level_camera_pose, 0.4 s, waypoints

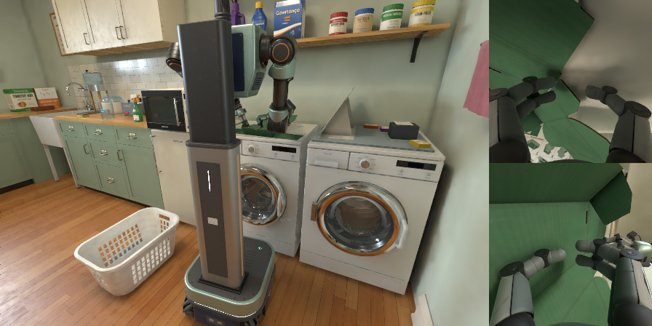R 104 316 1471, -65 64 41, -55 -77 33, 13, tips 0 -15 129, 12 15 131, -12 14 130. L 16 331 1634, 43 88 -19, 8 17 98, 40, tips 0 29 130, 12 -28 131, -12 -28 131. Base. Camera 1195, -1 35 94, 100 3 0
R526579618435564541445423533013t500500500i500500500m500500500 L504583658543588481508517598040t500500500i500500500m500500500 B500500500

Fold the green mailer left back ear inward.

R526582617434563541446422533025t500487505 L506584659546587482504518598041
